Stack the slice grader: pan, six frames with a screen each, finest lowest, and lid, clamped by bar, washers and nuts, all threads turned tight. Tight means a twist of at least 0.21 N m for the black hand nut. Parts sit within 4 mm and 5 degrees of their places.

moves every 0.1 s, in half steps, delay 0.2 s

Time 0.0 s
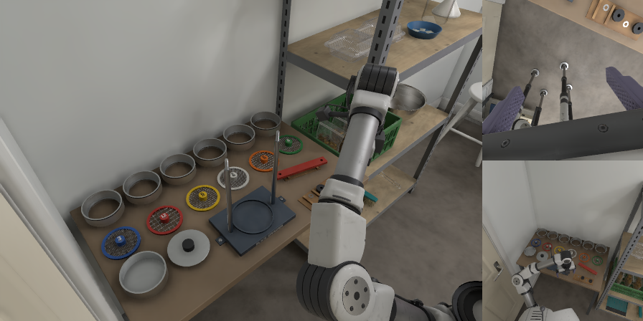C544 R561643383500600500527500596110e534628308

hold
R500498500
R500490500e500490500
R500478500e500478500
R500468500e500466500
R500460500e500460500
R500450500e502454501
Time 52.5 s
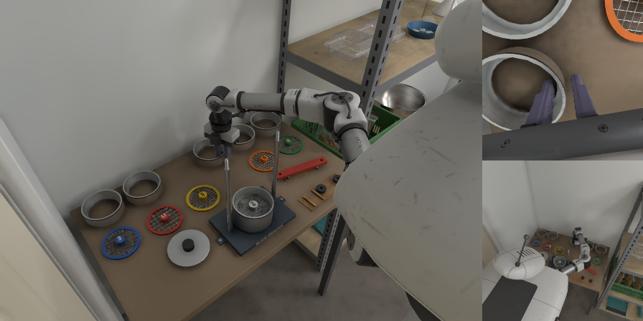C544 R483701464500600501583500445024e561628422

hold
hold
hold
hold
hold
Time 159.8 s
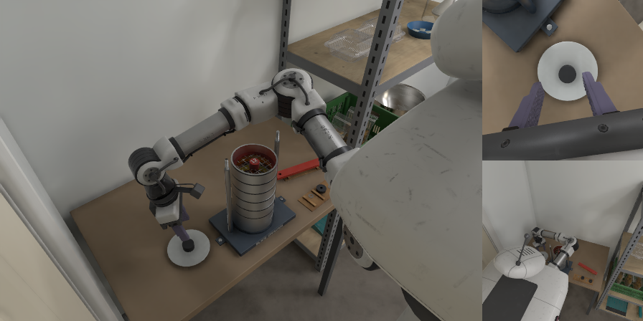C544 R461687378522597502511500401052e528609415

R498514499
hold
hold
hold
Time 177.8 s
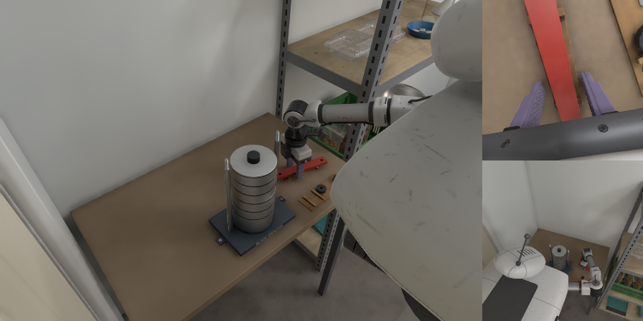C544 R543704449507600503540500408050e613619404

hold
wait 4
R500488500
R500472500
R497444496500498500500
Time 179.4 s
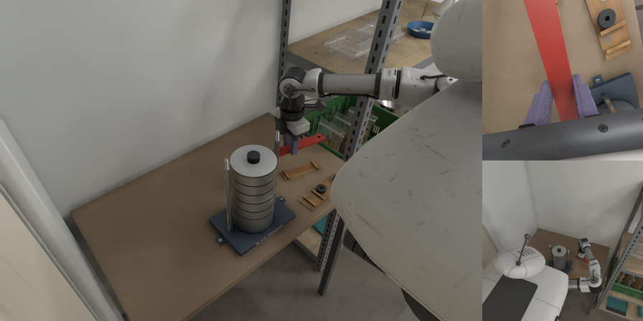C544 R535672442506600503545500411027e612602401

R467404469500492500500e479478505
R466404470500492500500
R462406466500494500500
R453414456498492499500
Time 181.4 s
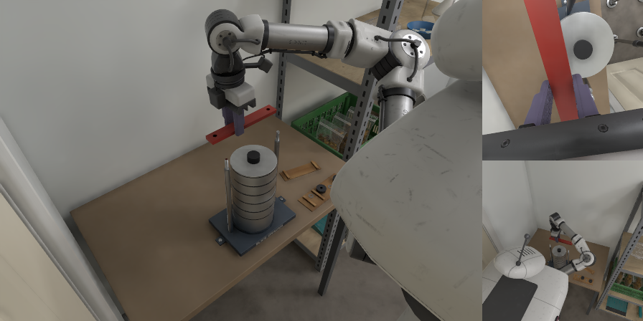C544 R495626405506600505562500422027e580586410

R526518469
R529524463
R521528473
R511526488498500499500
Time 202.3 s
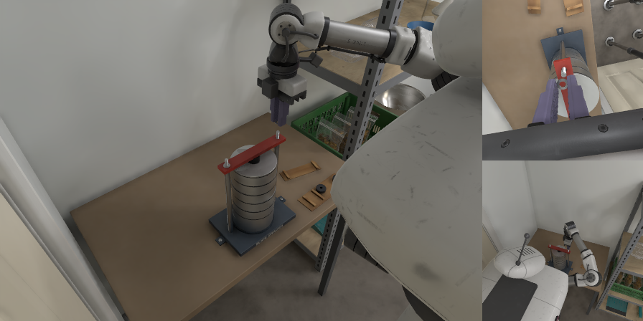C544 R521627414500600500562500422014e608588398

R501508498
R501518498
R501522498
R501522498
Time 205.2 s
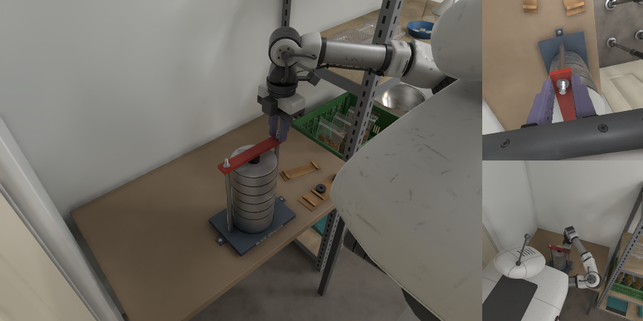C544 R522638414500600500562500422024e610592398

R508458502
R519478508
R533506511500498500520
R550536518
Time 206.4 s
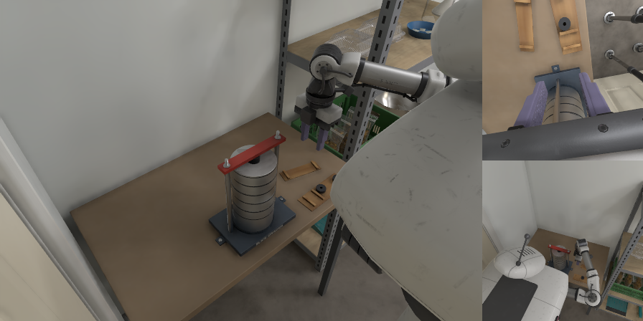C544 R548654423500600500564500423044e629608386

R538598514
R528600511
R519598506502498501500
R510582503
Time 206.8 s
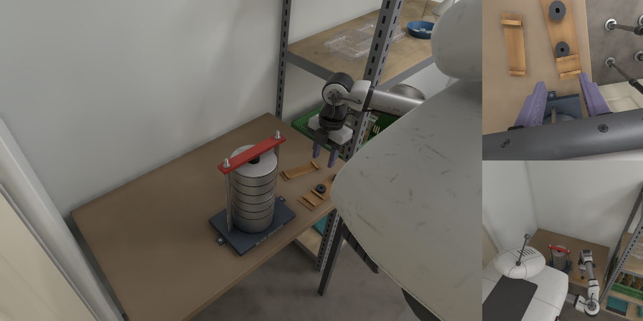C544 R559674427500600499565499424044e635620380

R504562502501498498500
R502540501
R500522500
R500508500
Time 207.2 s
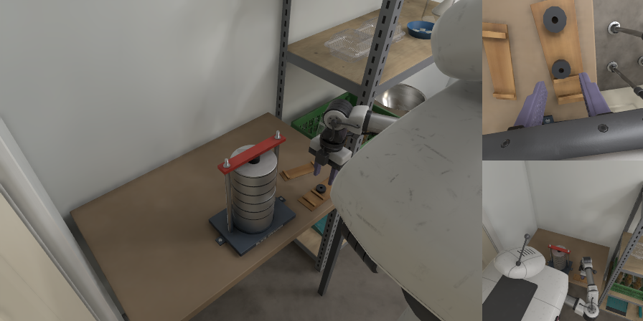C544 R562692428500600500566500425044e637629379

hold
hold
R500506500499496502500
R502516501499494502500
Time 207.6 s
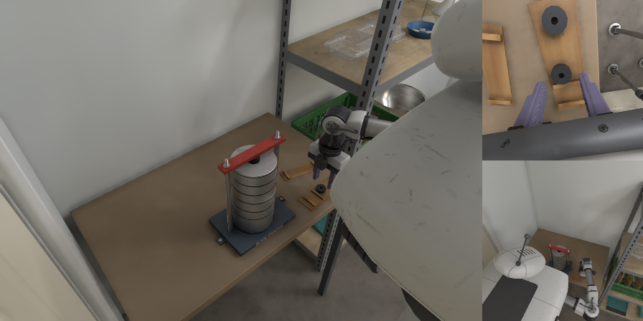C544 R562695428501600500566500425044e636630379

R501526503500494500500
R498532504502494501500
R497530501
R500522500500498500500
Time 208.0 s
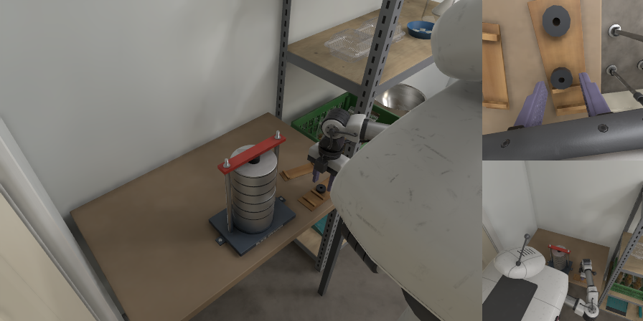C544 R562699428500600500569500428044e636632379

R500516500
R500512500
hold
hold
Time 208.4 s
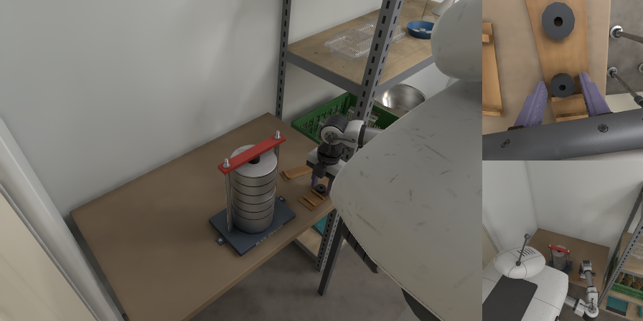C544 R562704428500600500570500429044e636634379

R500500500500500500460
R500500500500500500460
R500500500500500500460
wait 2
R500500500500500500468
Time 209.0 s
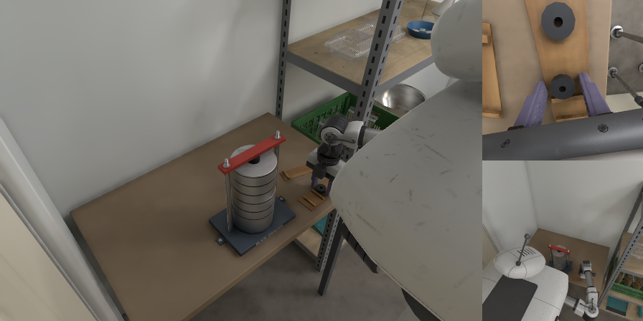C544 R562705428500600500570500429037e636634379

hold
hold
R500486500
R500470500
R495448497500492500500e503480499
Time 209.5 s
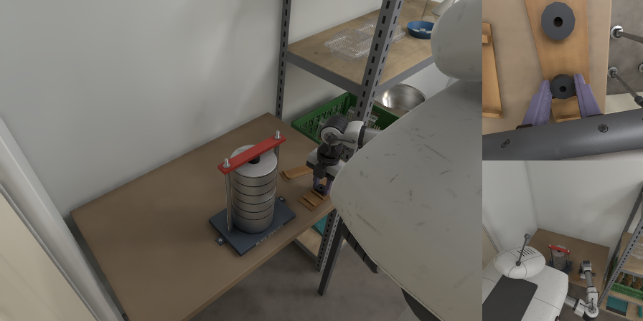C544 R562704428500600500570500429031e636634379

R489432494500482500500
R484424491500472500500
R479424489500466500500
R477424488500462500500
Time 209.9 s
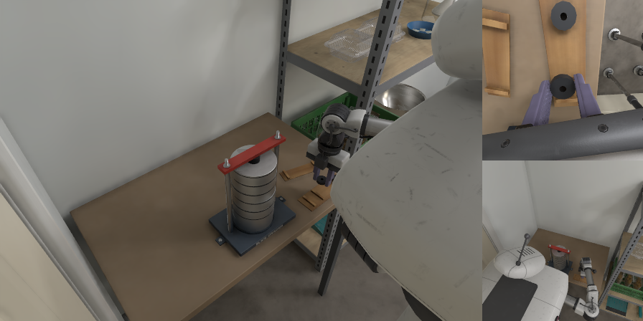C544 R560692427500600500576500435031e636630379

R477422488500460500500
R477422488500460500500
R475422487498462499500
R477422488498462499500
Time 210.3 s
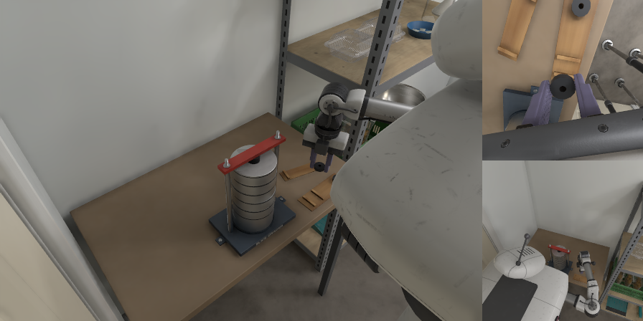C544 R555675425500600500591500459031e635621382

R477424488500462500500
R477424488500462500500
R477424488500462500500e481454510
R476422489499462502500e480440503
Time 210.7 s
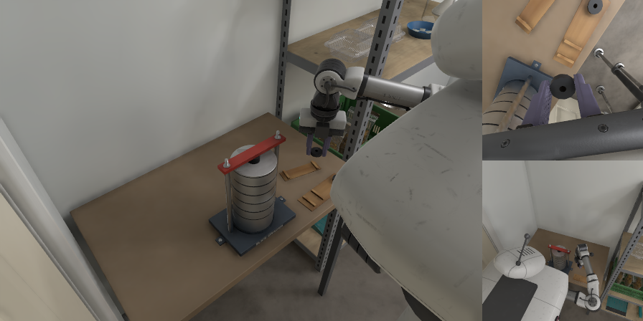C544 R550658422500600500599500487031e631613385

R476424489499462502500e478450506
R474428486500462500500
R470434484500462500500
R464442483500462500500
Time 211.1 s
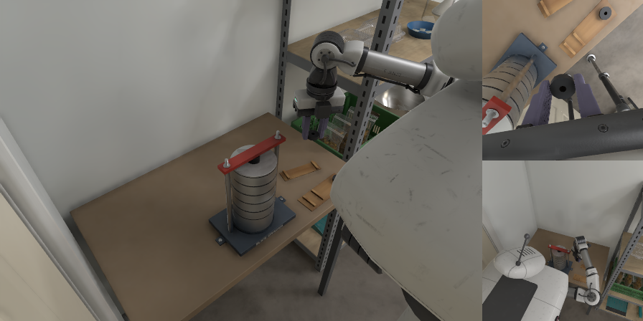C544 R544642419500600500599500516031e627603386

R459450480500460500500
R454460475500460500500
R447468471500462500500
R442478469500462500500e452482533
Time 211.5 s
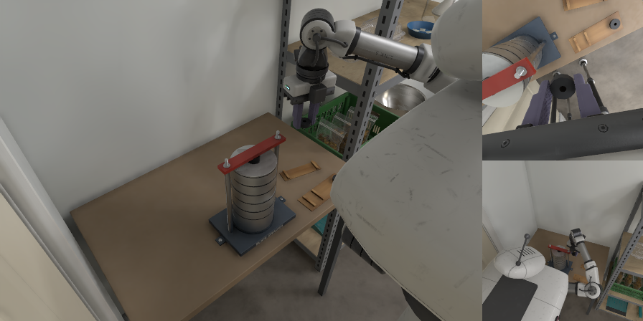C544 R536629415500600500590500544031e620599392

R435488465500462500500e447482535
R431494463500462500500e441488538
R429498464499462502500e435492540
R427500463499462502500e432492538
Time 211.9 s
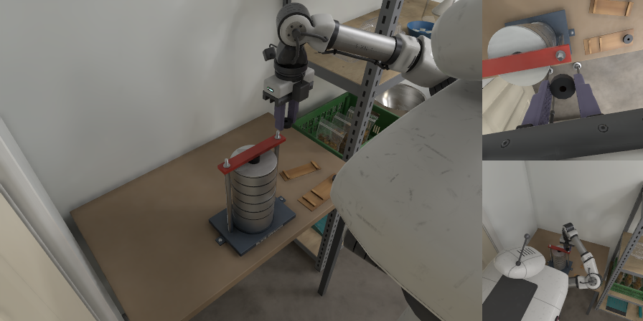C544 R523625408500600500574500568031e610595400

R428500461500462500500e426490535
R428500461500462500500e424492532
R426502460499462502500e421494528
R428502461499462502500e416504529
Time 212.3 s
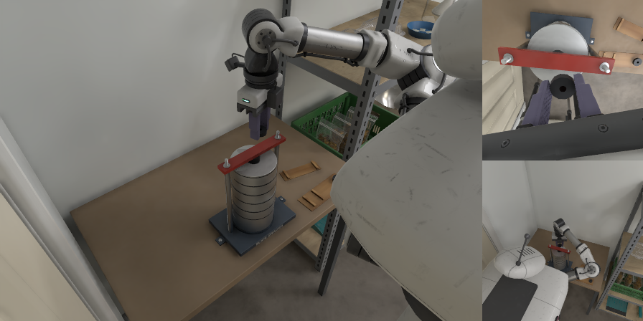C544 R507625400500600500551500586031e595593408

R431500463500462500500e414510529
R444504470500468500500
R458508477500474500500
R477512488499482502500
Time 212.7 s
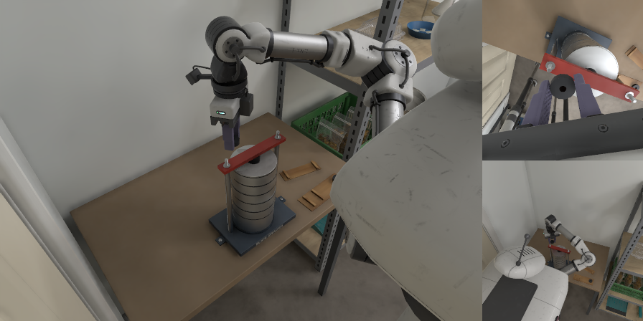C544 R492625391501600500525500597031e577593414

R493512496499490502500
R500508500
R500502500
hold
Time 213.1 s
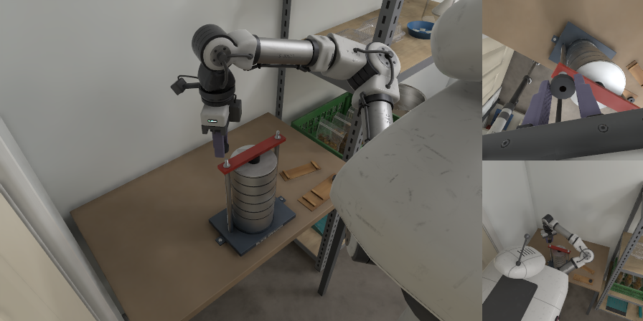C544 R488628389500600499514500599031e570595416

hold
R505506498
R512514495
R512520495
R506520497
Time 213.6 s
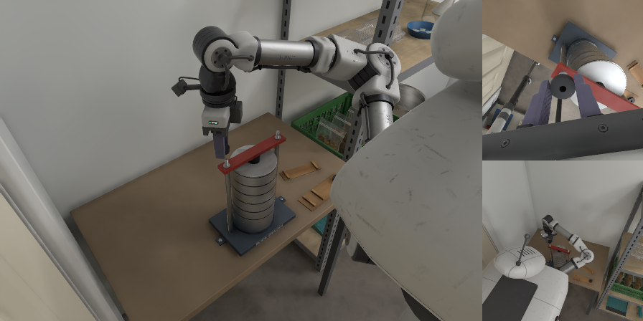C544 R489629389500600500514500599031e570595416

R501518498
R500516500
R500518500
R500520500
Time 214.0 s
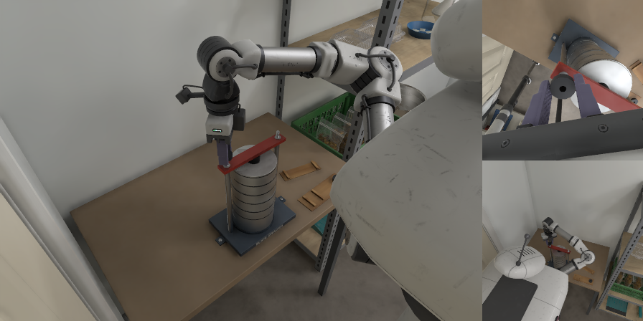C544 R490633388500600499514501599031e572598417

R500518500
R500514500
hold
hold
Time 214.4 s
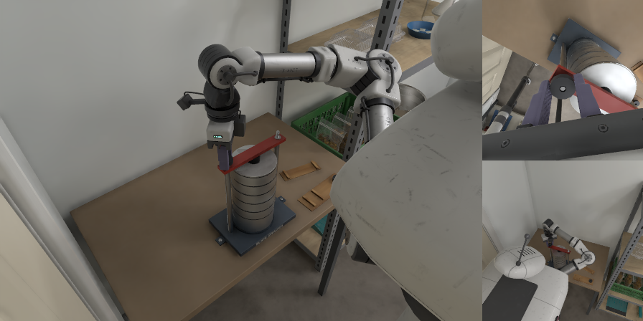C544 R490636388500600500514500599031e572599417

R498506499500542500500
R498506499500586500500e518454480
R498506499500606500500e519452478
R498506499501606498500e508476489
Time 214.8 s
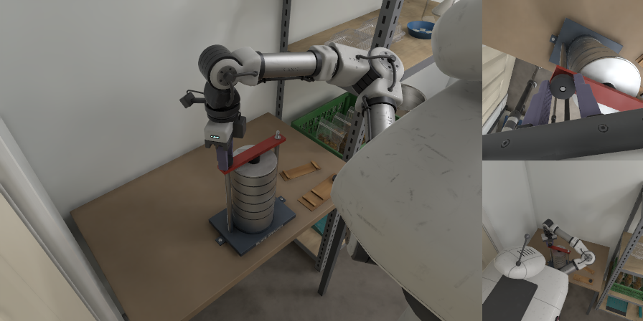C544 R490636388500600500534500594031e573598417

R498506499501606498500e501496498
R498506499499606497500e501496498
R498506499498608499500e500500500
R498506499501608498500e501496498
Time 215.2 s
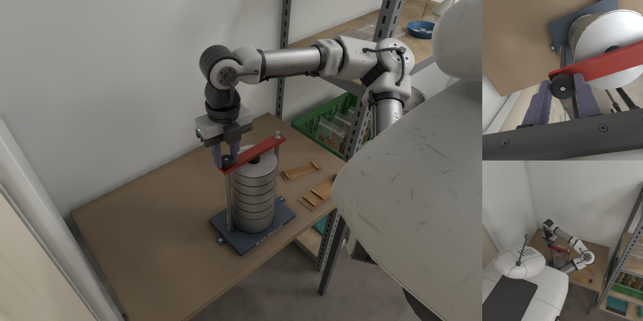C544 R490636389500600500591500542031e575592414

R496506498501606498500e497500501
R496506498499606497500e494510506
R496506498498608499500e496504503
R496506498500608500500e498500499
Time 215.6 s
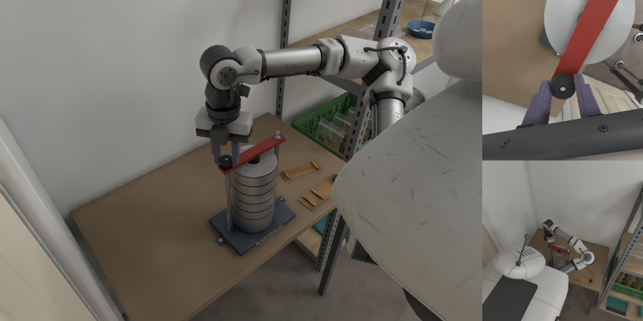C544 R490637389500600500594500466031e576591413

R496506498500606500500e497502501
R496506500498606499500e499496497
R496506500498606499500e497502501
R496506500501608498500e494512506
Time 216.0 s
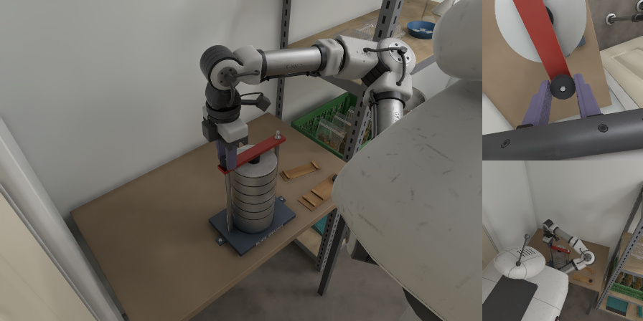C544 R490637389500600500543500409031e576592414

R496506500501608498500e496502503
R496506500500608500500e497502501
R496506500500606500500e500500500
R495506502500606500500e498500499
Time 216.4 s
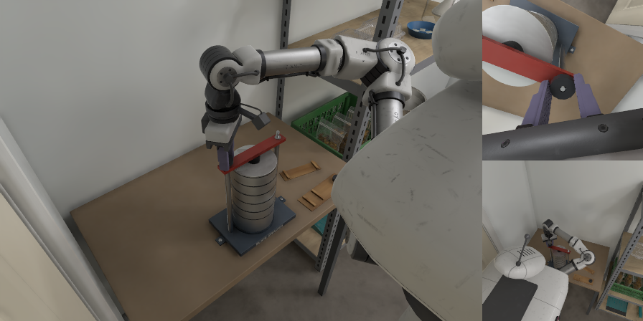C544 R490637388500600500466500406031e575592414

R495506502500608500500e497500501
R495506502501608498500e496502503
R496506503501606498500e496504503
R496506503501606498500e496506503
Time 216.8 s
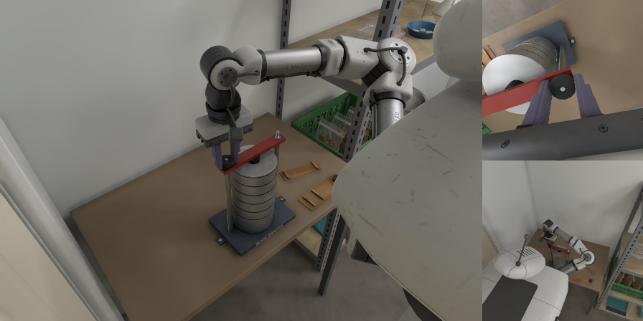C544 R490637388500600500409500458031e576591414

R496506503499608497500e498496499
R496506503499608497500e497500501
R497506501501608498500e503488495
R497506501501600498510
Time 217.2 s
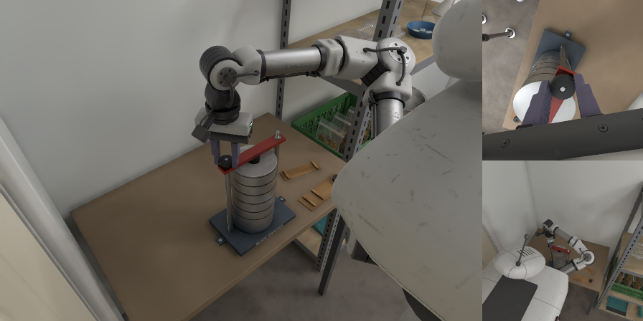C544 R490637388500600500403500525031e576591414

R497506501501564498500
hold
R499506502498504499500
R499502502500494500500
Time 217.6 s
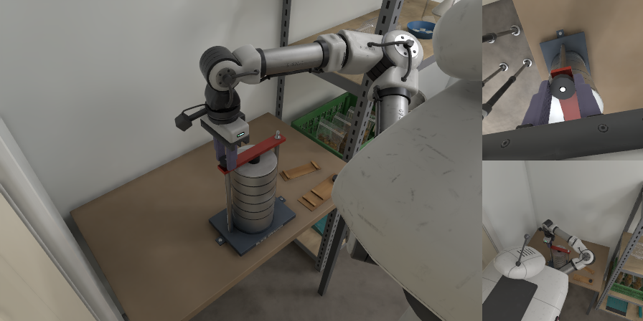C544 R490637388500600500440499580035e577587411

R502498501500456500500
R501498498500416500500e486548526
R498500499499398502500
R500500500499396502500
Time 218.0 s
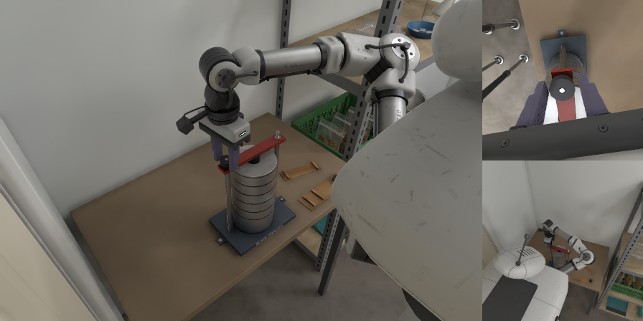C544 R490637388500600500424500565041e576588412

R500498500500394500500
R500500500502394501500e491520509
R499500502501394503500e501498498
R500500500500396500500e500500500
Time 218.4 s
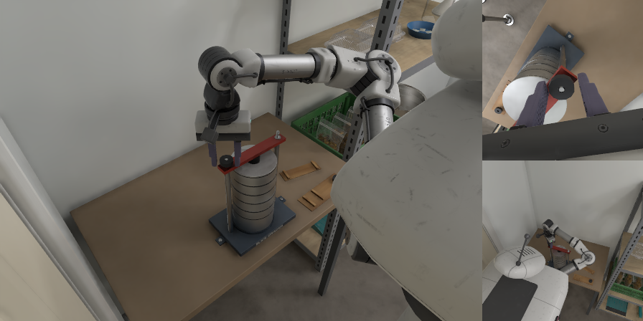C544 R490637388500600500400500492041e572600418

R500500500500396500500e500498500
R500500500499394502500e500500500
R500500500499394502500e503498499
R500500500499394502500e499496497
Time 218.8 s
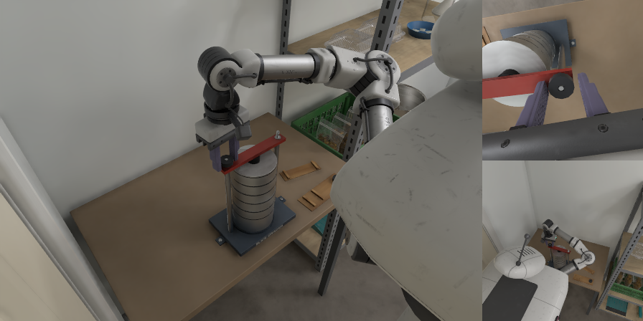C544 R490637389500600500434500425041e572600418

R500498500500394500500e499502502
R500498500500394500500e500498500
R500500500499394502500e500500500
R500500500499396502500e503500499
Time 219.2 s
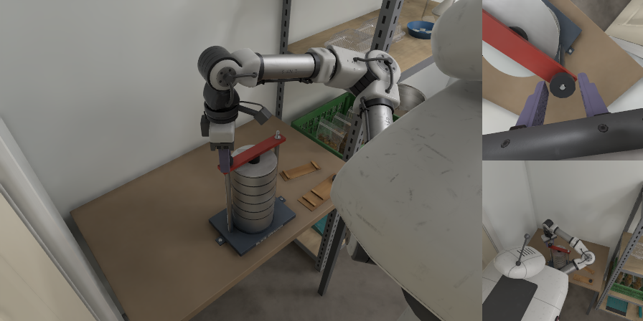C544 R490637388500600500507500400041e572600418

R500500500499396502500e503498499
R500500500499394502500e500502500
R500500500499394502500e501496498
R500500500502394501500e500500500
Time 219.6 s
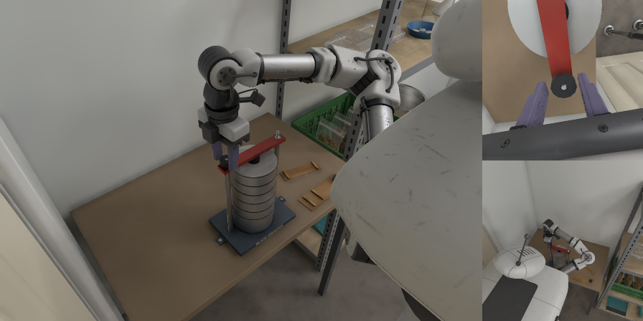C544 R490637388500600500575500434041e572600417

R500498500502394501500e500498500
R500500500499394502500e503498499
R500500500499396502500e499504502
R500500500500394500500e500498500
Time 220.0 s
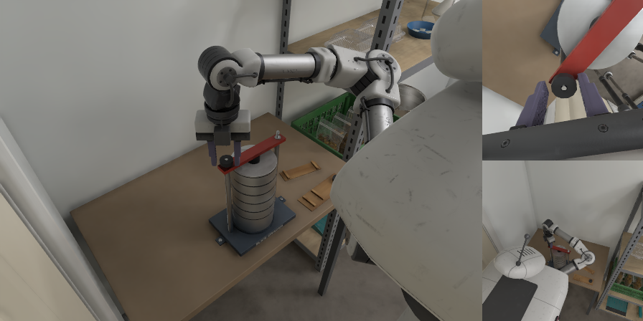C544 R490637388500600500600500508041e572600417

R500498500500394500500e496500500
R500498500500394500500e500500500
R500500500499394502500e496508503
R500500500499402502500e500500500
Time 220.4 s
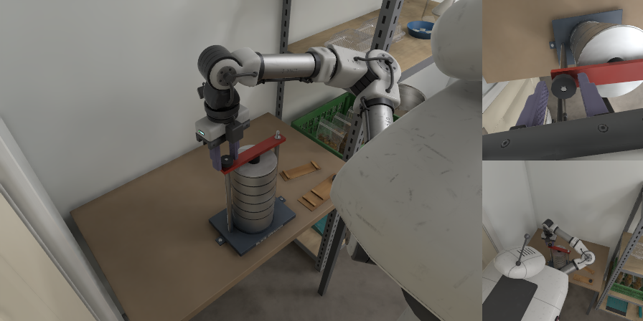C544 R490636388500600500565500576041e572600417

R500500500500438500500
hold
hold
R500500500500500500460
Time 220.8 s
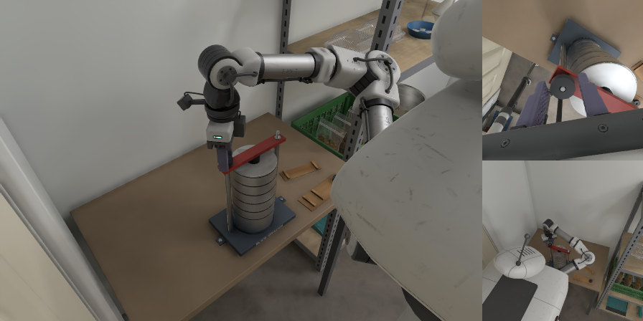C544 R490636388500600500514500599041e572600418

hold
hold
hold
hold
hold
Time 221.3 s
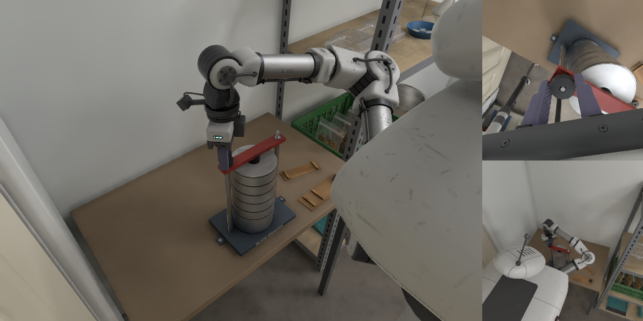C544 R490636388500600500514500599031e572600418

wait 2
R500500500500544500500
R500500500500588500500e519452478
R500500500501604498500
R500500500501606498500e509470487
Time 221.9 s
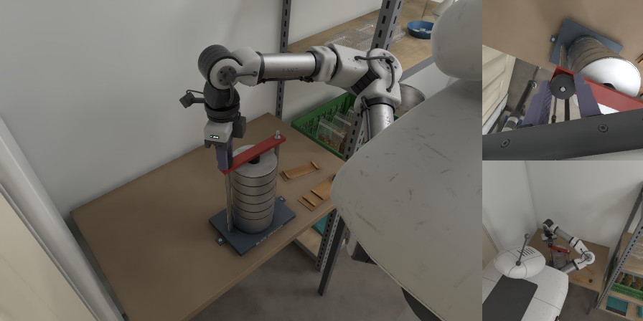C544 R490636389500600500535500594031e573599417

R501500498501606498500e503488495
R499500497501606498500e499494497
R499500497501606498500e498498499
R499500497499604497500e497500501
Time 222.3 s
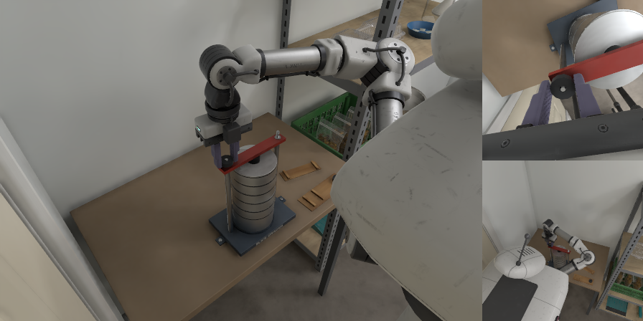C544 R490636389500600500591500542031e576592414

R497500496499604497500e496502503
R497500496499606497500e494504503
R496500498499606497500e496494498
R495500497498606499500e497500501
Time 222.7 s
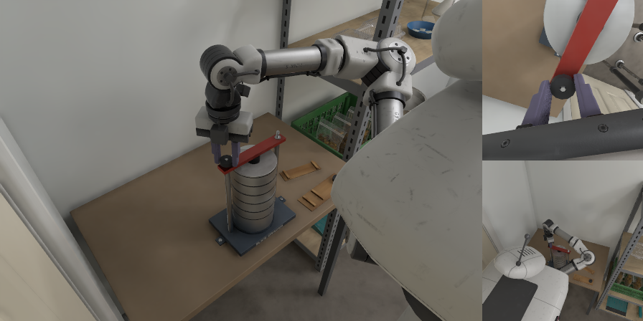C544 R490637389500600500594500465031e576591414

R495500497500606500500e494510506
R495500497500604500500e495502502
R494500499500604500500e496504503
R494500499500606500500e498498499
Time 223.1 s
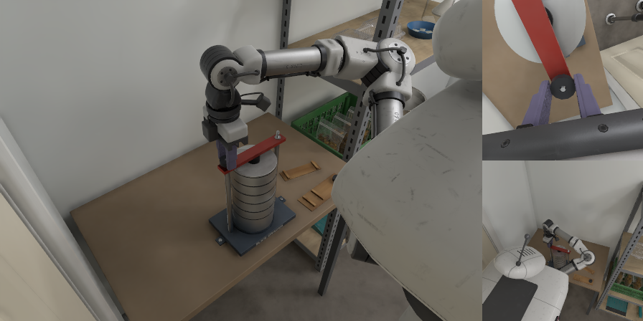C544 R491637389500600500542500409031e576592414

R494500499500606500500e498498499
R493500501500606500500e497500501
R493500501500606500500e496502503
R495500502500606500500e496504503
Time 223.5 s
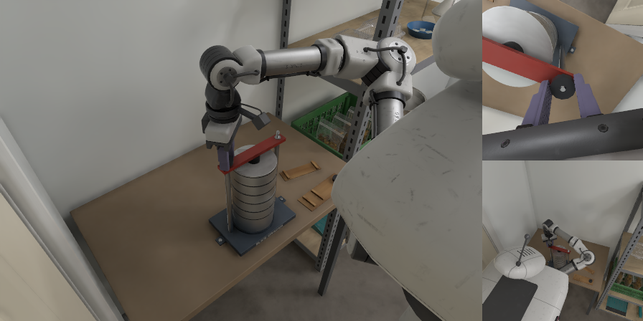C544 R491637388500600500465500406031e576591413

R495500502502606501500e496506503
R495500502503606499500e499494497
R495500502501606498500e496498500
R496500503501606498500e499494497
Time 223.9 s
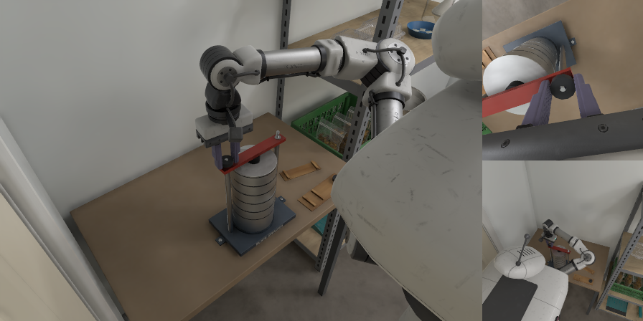C544 R490637388500600499409500458031e576592414

R496500503501604498500e496496498
R496500503501604498500e496498500
R498500504501606498500e497492496
R498500504499600497510
